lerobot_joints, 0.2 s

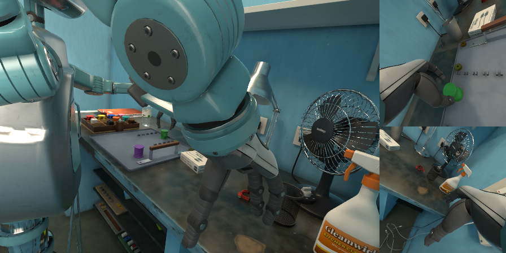R joints 24 147 -57 127 -1 15 118, 302 -500 206, 0 0 -100, 100 0 0, 96, tips 15 -12 123, 21 106 124, 4 106 125. L joints 64 55 -56 83 77 -58 -10, 581 331 76, 0 0 -100, -87 50 0, 49, tips 15 -15 124, 21 -79 125, 4 -79 126. Torso joints 330. Base. Camera 134 -640 376, 51 82 -25, 86 -50 13
{"right_j1.pos": 23.5, "right_j2.pos": 146.6, "right_j3.pos": -56.7, "right_j4.pos": 126.7, "right_j5.pos": -0.8, "right_j6.pos": 15.2, "right_j7.pos": 118.0, "right_grip.pos": 100, "right_thumb_x.pos": 15.0, "right_thumb_y.pos": -11.9, "right_thumb_z.pos": 123.1, "right_index_x.pos": 21.2, "right_index_y.pos": 105.6, "right_index_z.pos": 124.3, "right_middle_x.pos": 4.1, "right_middle_y.pos": 106.2, "right_middle_z.pos": 125.3, "left_j1.pos": 63.8, "left_j2.pos": 55.1, "left_j3.pos": -55.7, "left_j4.pos": 83.0, "left_j5.pos": 77.3, "left_j6.pos": -57.8, "left_j7.pos": -9.9, "left_grip.pos": 51, "left_thumb_x.pos": 15.0, "left_thumb_y.pos": -15.1, "left_thumb_z.pos": 124.3, "left_index_x.pos": 21.2, "left_index_y.pos": -79.1, "left_index_z.pos": 125.3, "left_middle_x.pos": 4.0, "left_middle_y.pos": -79.2, "left_middle_z.pos": 125.7, "t1.pos": 329.7, "forward.pos": 0.0, "left.pos": 0.0, "turn_left.pos": 0.0}

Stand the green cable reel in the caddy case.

{"right_j1.pos": 23.5, "right_j2.pos": 146.6, "right_j3.pos": -56.7, "right_j4.pos": 126.7, "right_j5.pos": -0.8, "right_j6.pos": 15.2, "right_j7.pos": 118.0, "right_grip.pos": 100, "right_thumb_x.pos": 15.0, "right_thumb_y.pos": -11.9, "right_thumb_z.pos": 123.1, "right_index_x.pos": 21.2, "right_index_y.pos": 105.6, "right_index_z.pos": 124.3, "right_middle_x.pos": 4.0, "right_middle_y.pos": 106.1, "right_middle_z.pos": 125.3, "left_j1.pos": 63.8, "left_j2.pos": 55.1, "left_j3.pos": -55.6, "left_j4.pos": 83.0, "left_j5.pos": 77.3, "left_j6.pos": -57.8, "left_j7.pos": -9.9, "left_grip.pos": 62, "left_thumb_x.pos": 15.1, "left_thumb_y.pos": -9.6, "left_thumb_z.pos": 124.3, "left_index_x.pos": 21.2, "left_index_y.pos": -84.5, "left_index_z.pos": 125.3, "left_middle_x.pos": 4.1, "left_middle_y.pos": -83.9, "left_middle_z.pos": 125.7, "t1.pos": 329.7, "forward.pos": -0.1, "left.pos": 0.1, "turn_left.pos": 0.0}
